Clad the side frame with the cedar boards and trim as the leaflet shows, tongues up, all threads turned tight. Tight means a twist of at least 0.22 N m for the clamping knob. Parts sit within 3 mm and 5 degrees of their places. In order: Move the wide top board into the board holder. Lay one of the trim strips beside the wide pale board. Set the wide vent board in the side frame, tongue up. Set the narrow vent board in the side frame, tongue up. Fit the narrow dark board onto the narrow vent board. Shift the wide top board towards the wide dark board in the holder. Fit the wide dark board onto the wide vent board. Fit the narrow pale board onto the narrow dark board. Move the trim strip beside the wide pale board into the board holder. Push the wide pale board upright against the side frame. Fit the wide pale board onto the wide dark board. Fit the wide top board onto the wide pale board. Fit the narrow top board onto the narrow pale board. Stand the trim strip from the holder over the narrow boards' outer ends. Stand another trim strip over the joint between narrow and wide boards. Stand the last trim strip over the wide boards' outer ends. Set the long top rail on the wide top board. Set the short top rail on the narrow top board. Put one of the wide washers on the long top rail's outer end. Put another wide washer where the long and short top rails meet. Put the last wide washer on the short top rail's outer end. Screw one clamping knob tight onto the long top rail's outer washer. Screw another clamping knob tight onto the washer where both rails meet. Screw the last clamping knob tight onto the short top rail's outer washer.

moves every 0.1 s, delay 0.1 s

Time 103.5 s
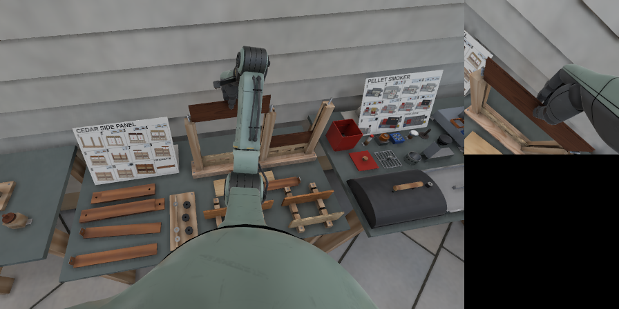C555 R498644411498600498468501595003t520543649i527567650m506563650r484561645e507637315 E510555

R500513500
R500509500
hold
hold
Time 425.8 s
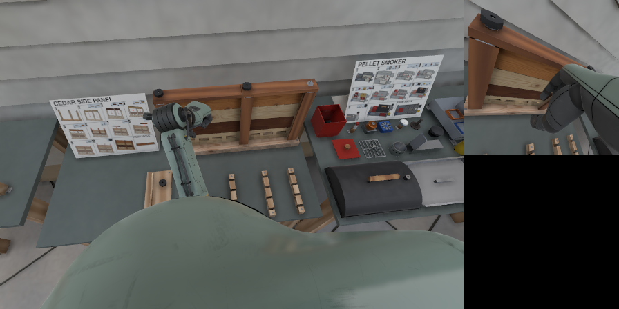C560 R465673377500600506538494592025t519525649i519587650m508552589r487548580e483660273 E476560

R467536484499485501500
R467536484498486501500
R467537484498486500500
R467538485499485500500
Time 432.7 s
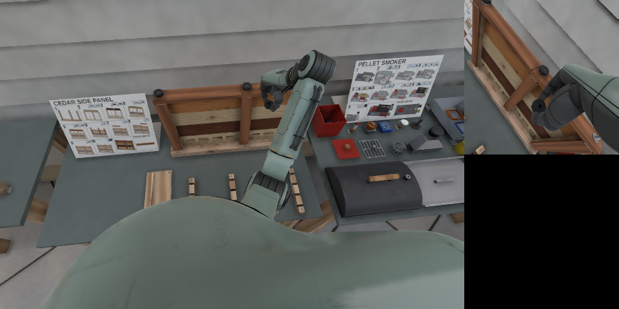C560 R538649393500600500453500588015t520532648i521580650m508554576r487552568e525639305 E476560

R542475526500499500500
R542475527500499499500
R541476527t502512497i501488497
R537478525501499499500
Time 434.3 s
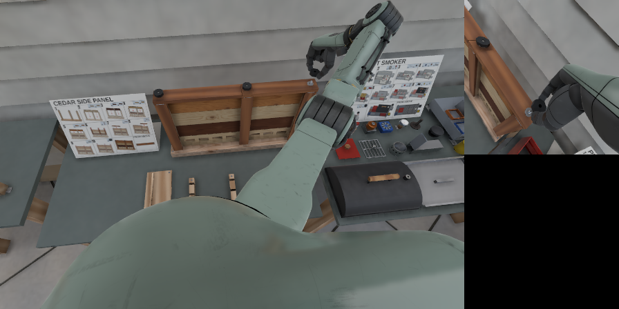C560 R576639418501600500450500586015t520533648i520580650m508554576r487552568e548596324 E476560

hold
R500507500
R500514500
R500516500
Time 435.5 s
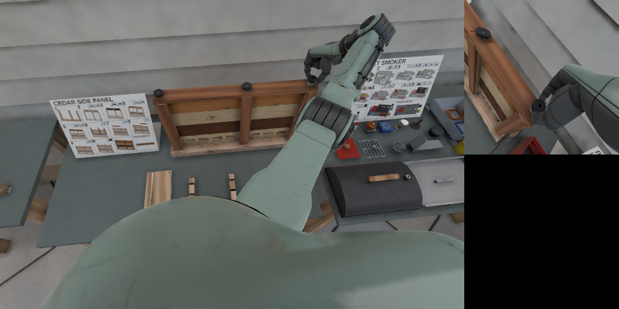C560 R576647418500600500450500586015t520532648i520579650m508554576r487552568e548597324 E476560

R500504500
R500504500
R499504500
R499503500t500512497
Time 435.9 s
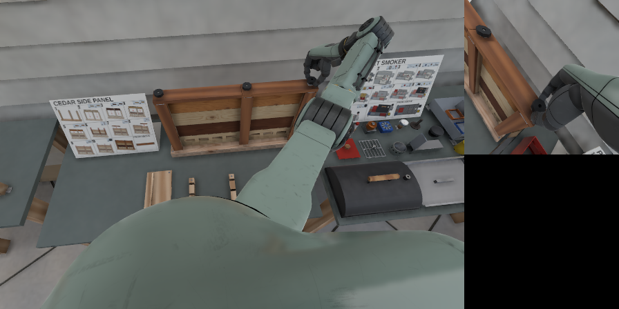C560 R576649418500600500450500586016t521532648i520579650m508554576r487552568e548598324 E476560

R500504500
hold
R500500501
hold
hold
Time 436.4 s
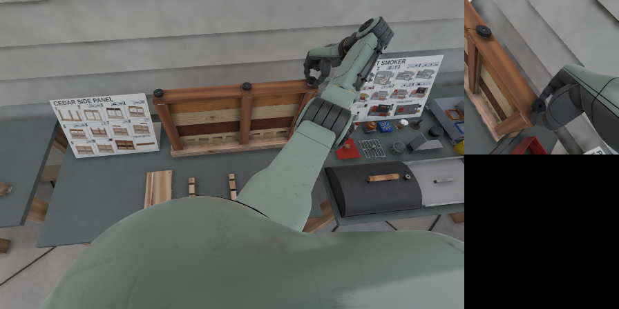C560 R576648418500600500450500586016t521532648i520579650m508554576r487552568e548597324 E476560

hold
hold
R500501500
R500501500500502500500t499513497
R500501500500510500500
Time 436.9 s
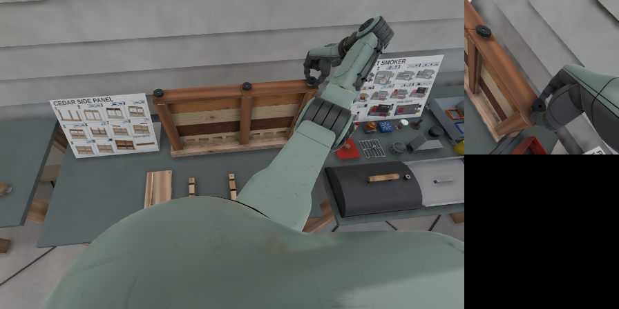C560 R576648418500600500450500587016t521532648i520579650m508554576r487552568e548598324 E476560

R500501500500517501500
R500501499500519501500
R500501499500519500500
R500501500500521500500
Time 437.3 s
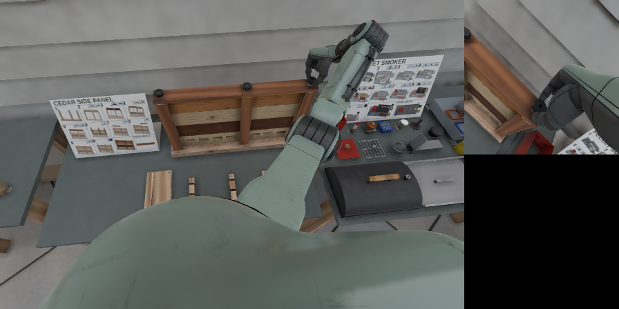C560 R576648418499600500472500596015t518532648i520579650m508554576r487552568e545608321 E476560

R500501500500528500500
R500501499500534500500
R500501499500537500500
R500501500499537499500
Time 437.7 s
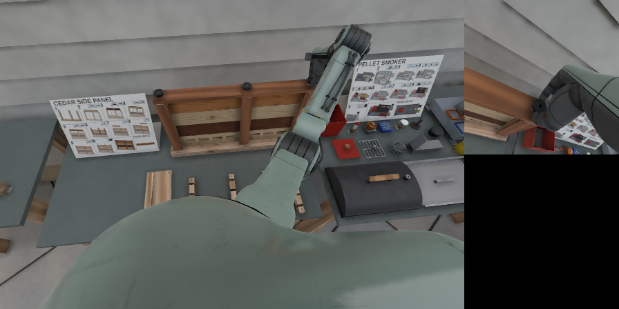C560 R576649418499600501523500597015t518533648i520580650m508554576r487552568e535622317 E476560

R500501500499537499500t503512498
R500501499500537499500
R500501499500538499500
R500501500499538500500
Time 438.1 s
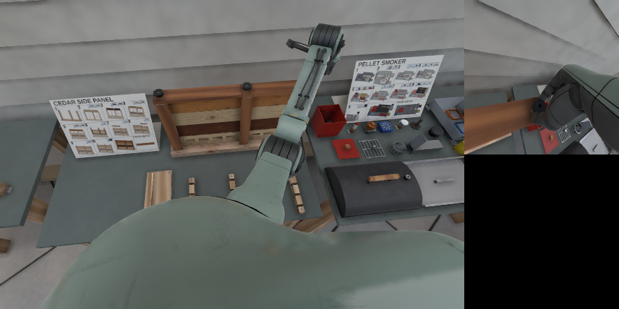C560 R576649418499600501571499570015t519533648i520580650m508554576r487552568e526624320 E476560

R499501500499538500500
R499501500499538499500
R500501500499535499500
R499501500499528499500
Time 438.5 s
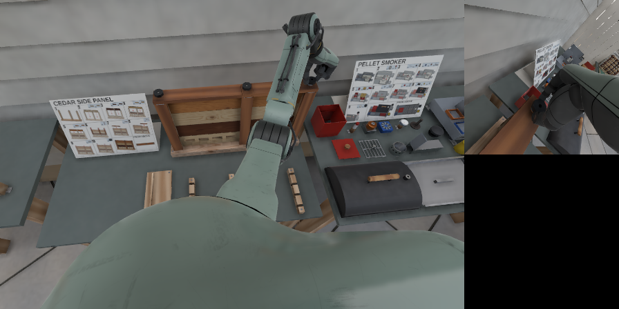C560 R576649418500600501598500521015t519532649i520579650m508554576r487552568e522615328 E476560

R499501499499522500500
R500501500499521500500
R500501500499520500500
R499501500500513500500
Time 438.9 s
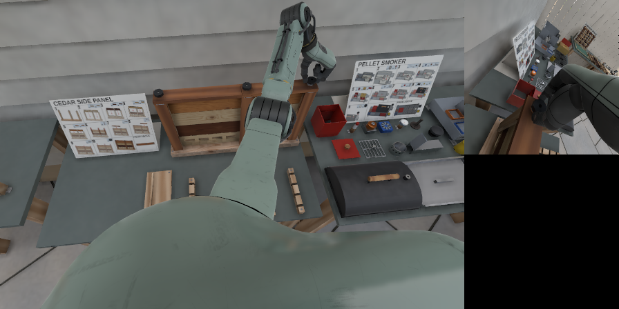C560 R576649418500600500600500492015t519533649i520580650m508554576r487552568e521605333 E476560

R499501499500505500500
R500501499
hold
R500500500500500500500
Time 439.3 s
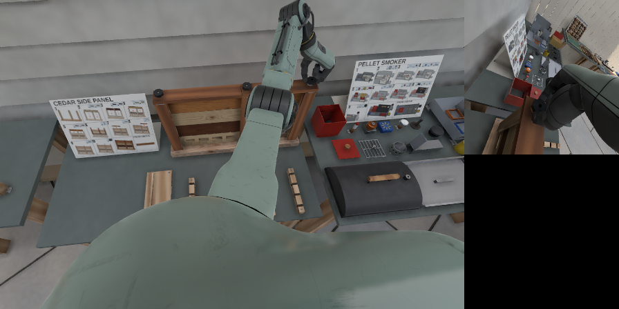C560 R576649418500600501599500484015t520533649i520580650m508554576r487552568e521599336 E476560

hold
hold
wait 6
R500500500500499500500t501507499i501493499
R500500500500498500500t500501500i500499500
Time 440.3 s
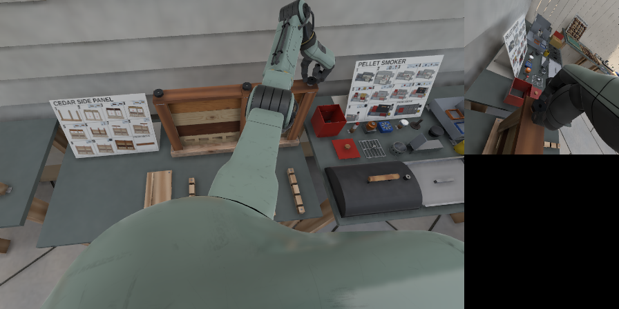C560 R576648418500600501599500484015t519533649i520580650m508554576r487552568e521599336 E476560

R500501499500498500500t500499500i500501500
R500501499500498500500
R500501500500498500500t500499500i500501500
R500500500500496500500i500501500
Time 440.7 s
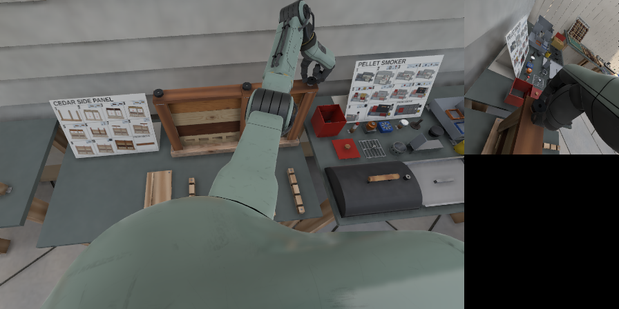C560 R576649418500600500599500487018t520531649i520581650m508554576r487552568e521601335 E476560

R500500500500488500500t500496500i499504500
R500500500500480500500t500491500i499508500m500499506r500498505
R500500500500476500500m500498509r500499506
R500499500500475500500i500505500m500498509r500499506
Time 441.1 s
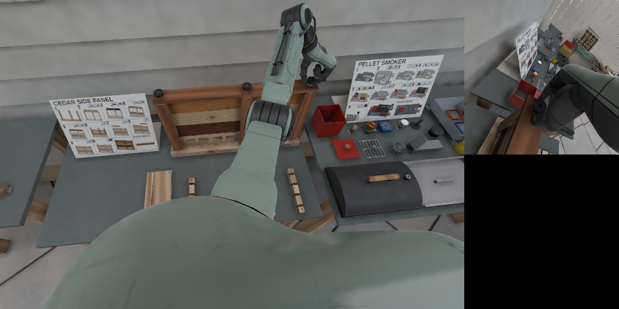C560 R576649418500600500600500509027t519525649i519587650m508554579r487550571e521612329 E476560

R500500500500470500500m499500507r500499506
R500500500501465500500m499500505r500498505
R501500499501463500500r500499504
R501500499500462501500
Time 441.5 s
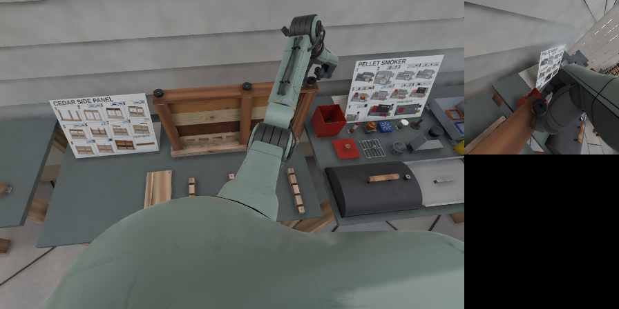C560 R576649418500600500588500548031t519521649i519591650m508552588r487549577e523620323 E476560

R501500500500462501500
R500500500501463501500r500500501
R500500500501464501500
R500500500500464501500
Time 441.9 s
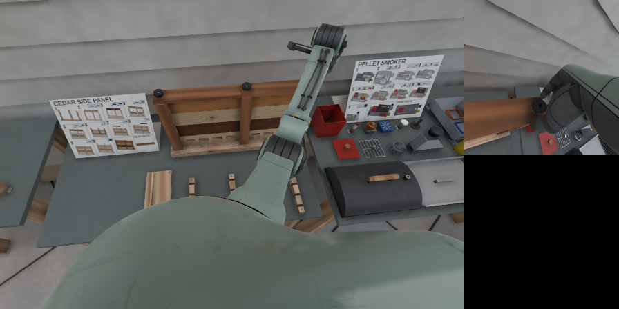C560 R576649418500600500541500591031t519521649i520591650m508552589r487549580e532623317 E476560

R500499501500464501500
R501500501500464501500
R501499499500471501500
R500498496500485501500
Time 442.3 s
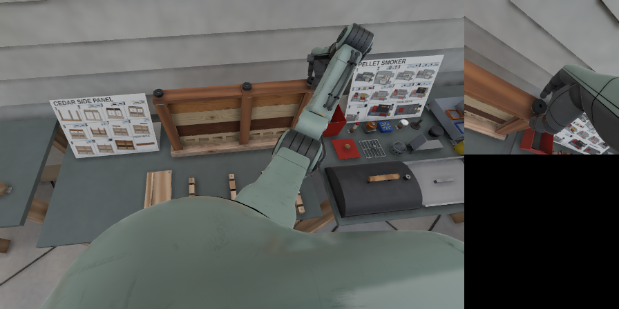C560 R576649418501600500494500600031t519521649i520591650m508552589r487549580e539616318 E476560

R500498494
R500499495500500501500
hold
hold
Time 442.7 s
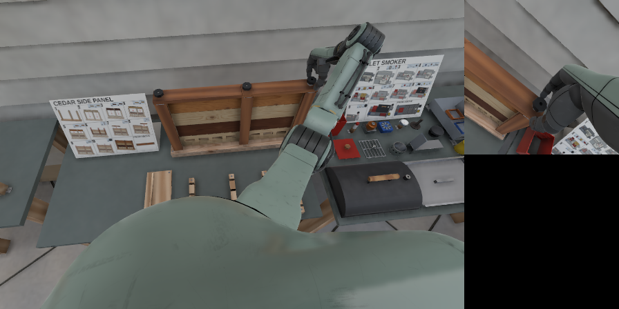C560 R577648416500600500481500598031t519521649i520591650m508552589r487549580e542614318 E476560

hold
R500500499
hold
hold
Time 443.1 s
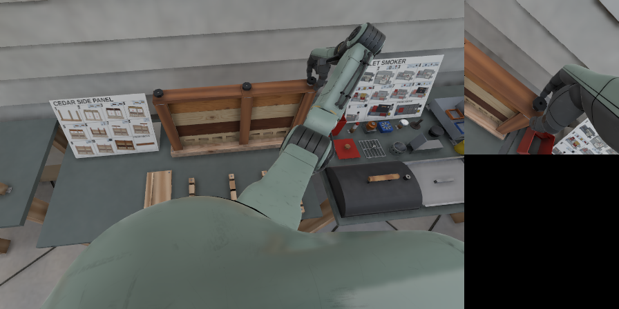C560 R577648416500600500481500598031t519521649i520591650m508552589r487549580e542614318 E476560

hold
R512500493
R522500484
R517500475
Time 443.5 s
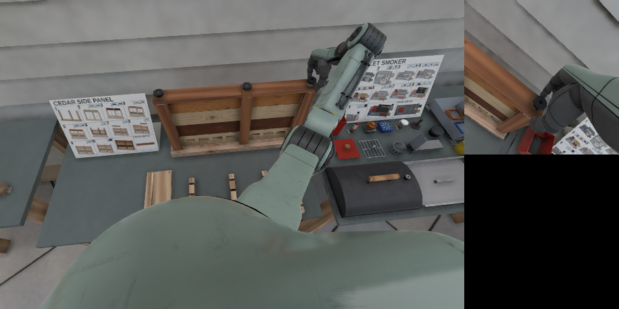C560 R580648414500600500481500598033t519521649i519595650m508552589r487549580e545614316 E476560

R503500470i500493499
R484500476i502490499
R470501489i502489499
R469502508
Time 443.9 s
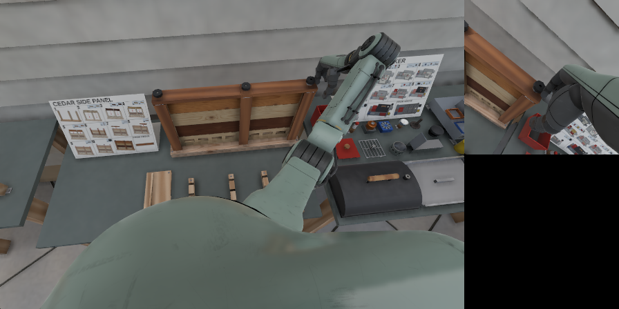C560 R580648405500600501482499598031t519521649i519589649m508552589r487549580e542622311 E476560

R479502523
R500501528i500504501
R518501523i499508502
R528501508i498508501
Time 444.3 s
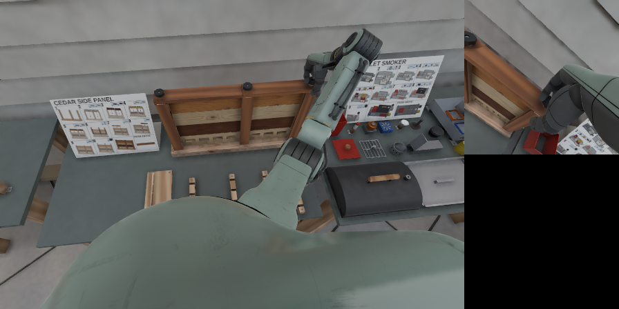C560 R574648413499600500480500598028t520521649i522585649m507552589r487549580e542617317 E476560

R532500491i497503500
R520500477
R503500470i499494500
R483500477i501492500
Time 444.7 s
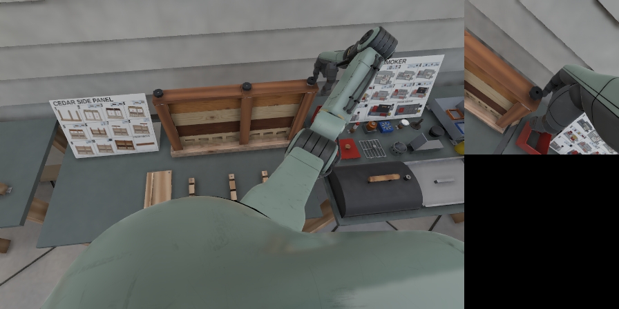C560 R582649410499600500481500598034t519521649i518598650m507552589r487549580e545616314 E476560

R470500490i501491500
R469502509
R479503523
R498503528i499506500
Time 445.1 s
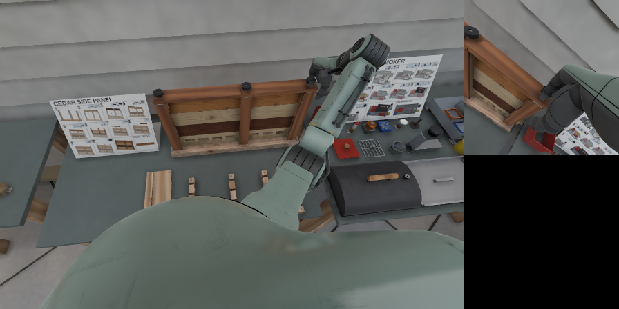C560 R574648407500600500482500598027t520521649i520582649m508552589r487549580e540623314 E476560

R517501524i499510501
R529500508i498510500
R532500492i498504500
R520500477
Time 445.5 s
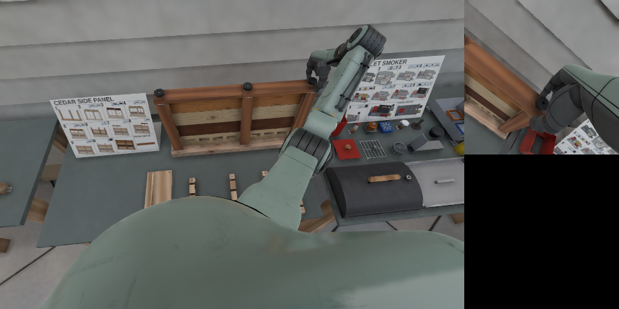C560 R578649414499600499481501598033t519521649i520595650m507552589r487549580e543615316 E476560

R503499470i499495500
R483500477i501492500
R470500490i501490499
R469502508
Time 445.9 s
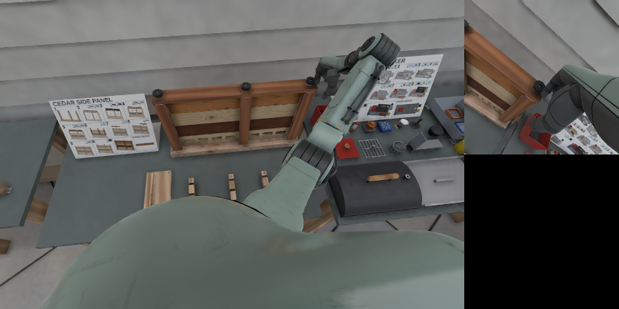C560 R579649405500600501482499598030t519521649i519589650m508552589r487549580e541624311 E476560

R478502524
R497502529i499505501
R515501526i499510502
R517501513i498509502
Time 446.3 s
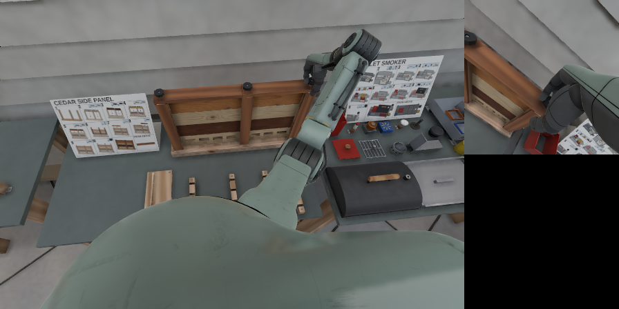C560 R574649413499600500481500598029t520521649i521586649m508552589r487549580e542617317 E476560

R510500503i498505501
R503499498i499501500
R499498499i500498500
Ri500497499
